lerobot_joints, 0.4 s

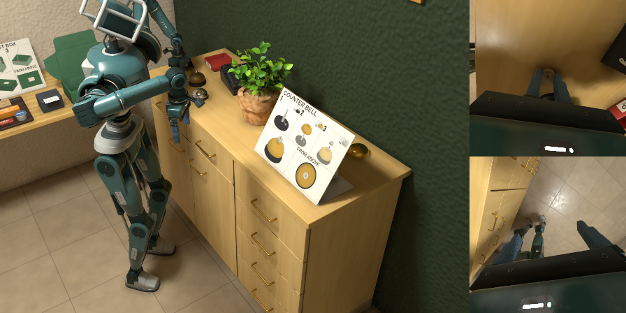R joints 141 62 -122 106 -65 98 -140, 399 -318 281, 0 0 -100, 0 -100 0, 110. L joints 26 130 -89 122 -71 28 127, 103 542 18, 1 -1 -100, 54 84 0, 24. Torso joints 496. Base. Camera 891 -1623 1223, -18 77 -61, 98 21 -3
{"right_j1.pos": 141.0, "right_j2.pos": 61.7, "right_j3.pos": -121.9, "right_j4.pos": 106.4, "right_j5.pos": -64.7, "right_j6.pos": 97.7, "right_j7.pos": -140.2, "right_grip.pos": 100, "left_j1.pos": 26.3, "left_j2.pos": 130.4, "left_j3.pos": -89.4, "left_j4.pos": 121.7, "left_j5.pos": -71.3, "left_j6.pos": 27.7, "left_j7.pos": 126.8, "left_grip.pos": 22, "t1.pos": 496.0, "forward.pos": 0.0, "left.pos": 0.0, "turn_left.pos": 0.0}

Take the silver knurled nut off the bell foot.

{"right_j1.pos": 141.0, "right_j2.pos": 61.5, "right_j3.pos": -121.8, "right_j4.pos": 106.3, "right_j5.pos": -64.6, "right_j6.pos": 97.7, "right_j7.pos": -140.0, "right_grip.pos": 100, "left_j1.pos": 25.6, "left_j2.pos": 128.7, "left_j3.pos": -89.9, "left_j4.pos": 120.8, "left_j5.pos": -72.6, "left_j6.pos": 26.4, "left_j7.pos": 128.0, "left_grip.pos": 0, "t1.pos": 495.5, "forward.pos": 0.0, "left.pos": 0.0, "turn_left.pos": 0.0}
